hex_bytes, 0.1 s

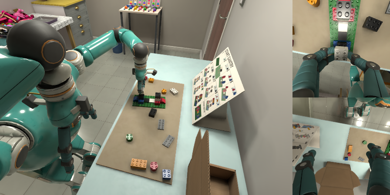R -158 336 223, 0 100 0, 3 0 100, 126, tips 0 -75 146, 12 74 147, -12 74 147. L -21 553 681, 0 100 4, -10 4 -99, 26, tips 0 21 145, 12 -21 146, -12 -21 146. Base. Camera 1454, 1 67 74, 100 -2 0

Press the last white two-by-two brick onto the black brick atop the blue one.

8008008008008008000008008008008008008008008008007FB8077FB800800800EA5800800800800800800800800800800800800
